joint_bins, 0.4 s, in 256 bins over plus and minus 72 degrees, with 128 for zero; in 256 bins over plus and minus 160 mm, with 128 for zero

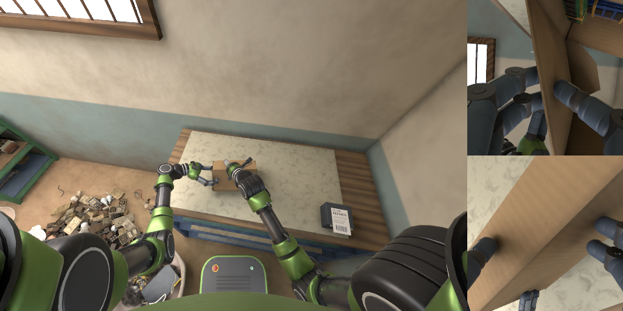R joints -29 -8 111 3 -38 153, 521 -9 1065, 52 1 -86, -59 -72 -36, 86, tips 0 -54 146, 12 52 147, -12 46 147. L joints 12 9 69 78 -74 157, 498 87 1014, -27 -90 -34, 96 -29 0, 1, tips 0 15 143, 12 -7 146, -12 1 143. Torso joints 826. Base. Head 0 56. Camera 102 1 1820, 56 0 -83, 0 -100 0

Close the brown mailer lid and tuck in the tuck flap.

127 127 125 123 138 130 150 128 125 127 128 131 127 128 130 128 128 131 125 128 129 128 0 128 128 128 128 128 128 128 128 128 128 128 128 128 128 128
